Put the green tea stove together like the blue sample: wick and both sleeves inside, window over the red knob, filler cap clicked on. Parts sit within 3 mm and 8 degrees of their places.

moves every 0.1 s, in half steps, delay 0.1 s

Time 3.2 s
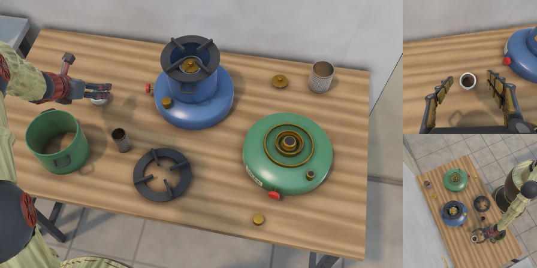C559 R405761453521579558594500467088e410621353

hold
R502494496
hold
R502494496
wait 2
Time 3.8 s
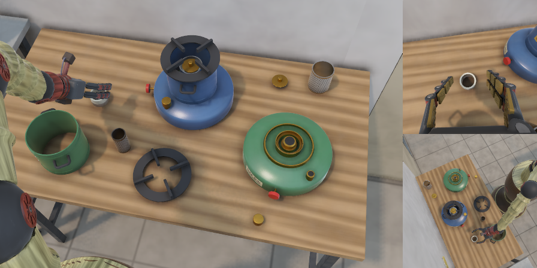C559 R405761453521579558594500466088e410621353

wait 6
R499516508500500500486
R497534518
R498548517
R499544511
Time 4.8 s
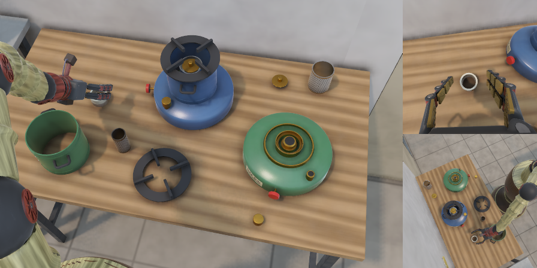C559 R405766456521579558594500466088e409625355

R500536503
R502522499
R500508497
hold
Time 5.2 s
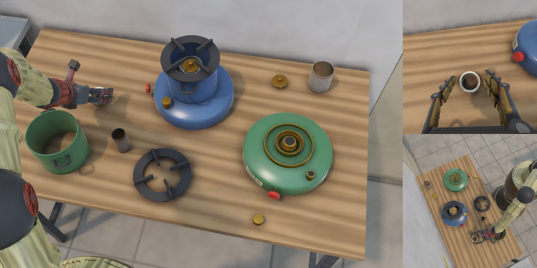C559 R405773457521579558594500466074e408632359

hold
R500496497500500500474
hold
hold
hold
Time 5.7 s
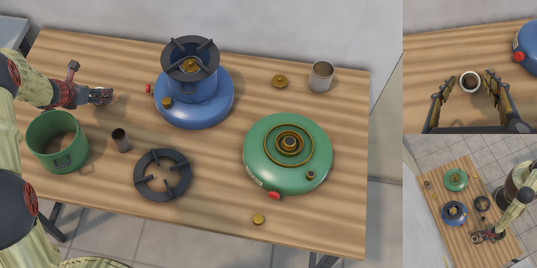C559 R404773457521579558594500466074e408632359

R503496497
hold
hold
hold
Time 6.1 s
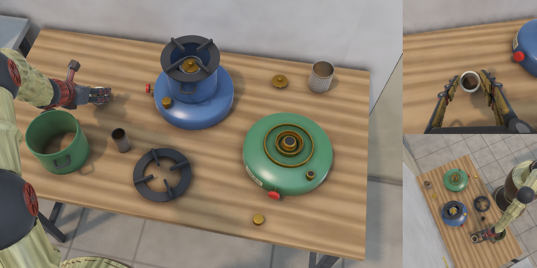C559 R405773457521579558594500466056e408632359

hold
R500496497501500502490
hold
R502496496
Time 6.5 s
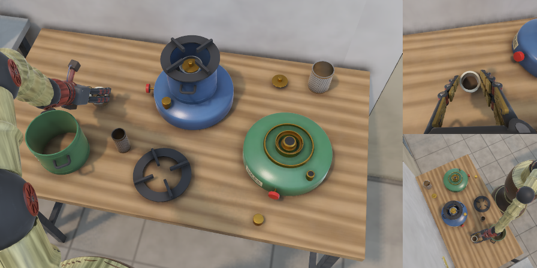C559 R405773457521579558594500466055e408632359

hold
hold
hold
hold
R506474495
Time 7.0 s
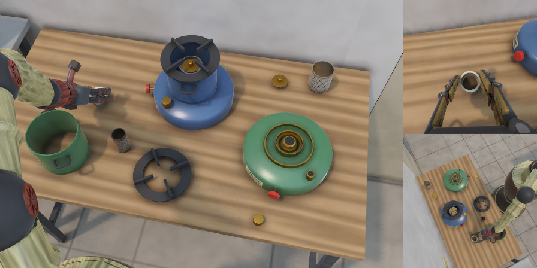C559 R405773457520579558594500466055e408632358

R515450490500502500500
R540432480500506500500
R568434463500510500500
R586442454500512500500
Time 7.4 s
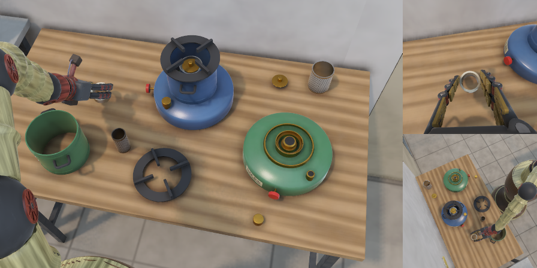C559 R412762453522579558593501463055e413622353

R594452447499512498500
R594462442499514498500
R595468439499516498500
R595470436499518498500
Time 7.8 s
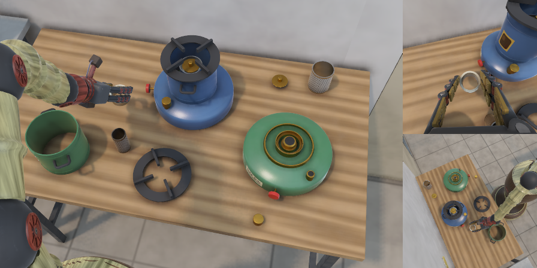C559 R429755444526579556590501456055e420615347

R596474435499518498500
R595478433499520498500
R595478433500520500500
R594480432500520500500
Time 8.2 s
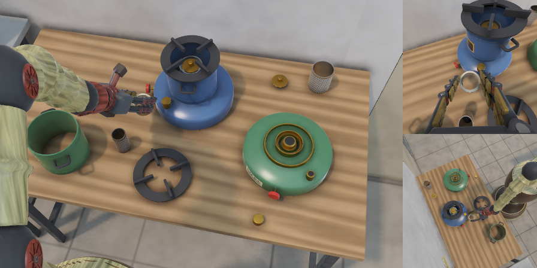C559 R448750431533579552584501445055e428608338

R594482429499522498500
R593484427499522498500
R593486430499522498500
R593486430500522497500
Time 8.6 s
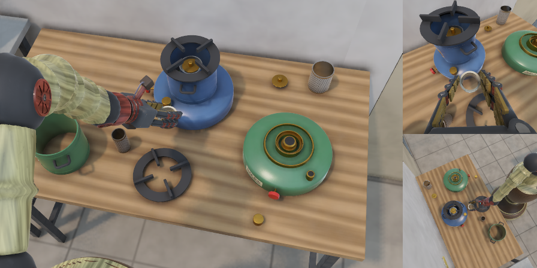C559 R467747417540579546575501434055e436604330

R593488430499522498500
R594488429499522498500
R595488430500522500500
R597490432499522498500
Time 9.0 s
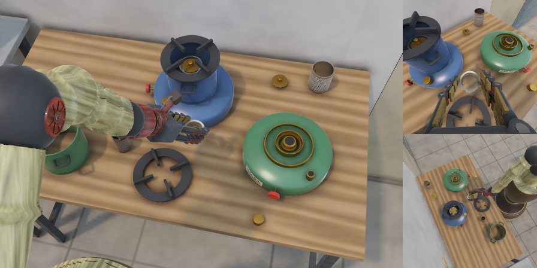C559 R487745403547579540564501423055e442601323

R596492435499520498500
R598494436499520498500
R600494439500520497500
R604494447500520497500
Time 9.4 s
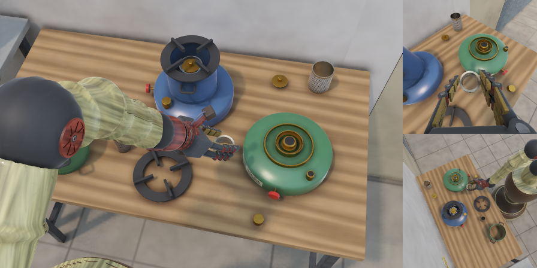C559 R507744391551579533553500415055e449599317

R607496457499520498500
R611500475500518500500
R613502496500516500500
R604506524499514498500
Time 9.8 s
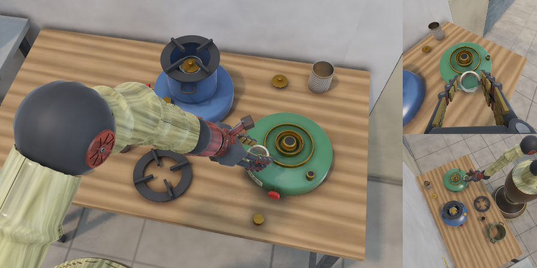C559 R529744384555579526542501409055e459600316

R593506551500514497500
R571506569500510497500
R552504574500508497500
R532500562502506499500
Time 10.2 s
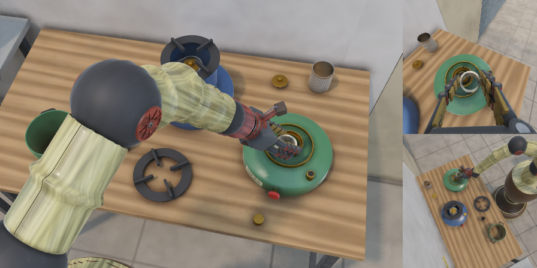C559 R547746395557579521534500406055e470605327

R518498542
R506498521
hold
hold
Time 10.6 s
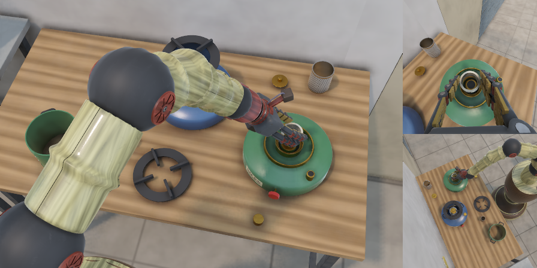C559 R550746402558579520532500405055e474608334

R500496500
hold
hold
hold
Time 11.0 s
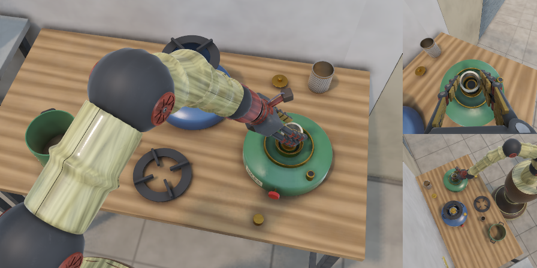C559 R550746403558579520532500405055e474609334

hold
hold
hold
R496496498
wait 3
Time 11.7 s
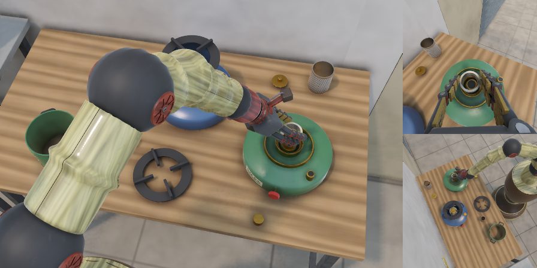C559 R550746403558579520532500405055e474608334

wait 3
R497498497
R497500497
R499502496
R499504496
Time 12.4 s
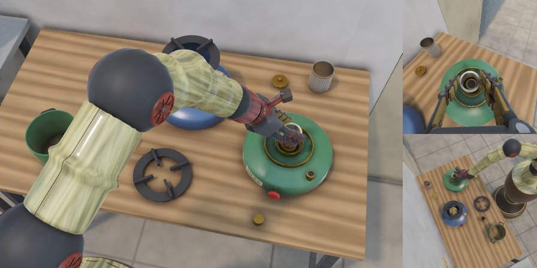C559 R550747402558579520532500405055e474609334

R498506494
R498504494
R498504494
R497506497
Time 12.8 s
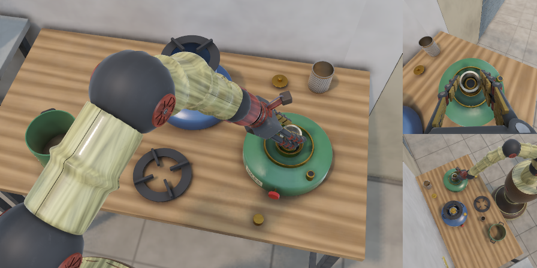C559 R550748402558579520532500405055e474610334

R499508498
R499508498
R499508498
R499508498
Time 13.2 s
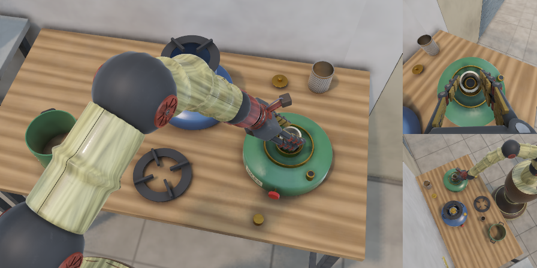C559 R550750402558579520532500405055e474611335

R499508498
R499506498
R497506497
R497506497
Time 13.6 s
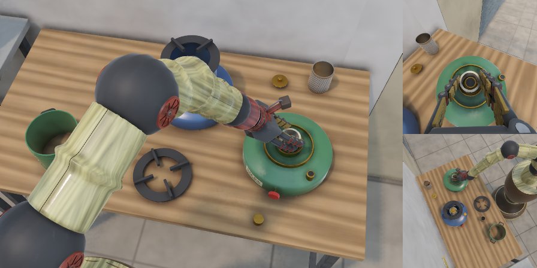C559 R550753402558579520532500405055e475613336

R499508498
R499510498
R499508498
R499506498
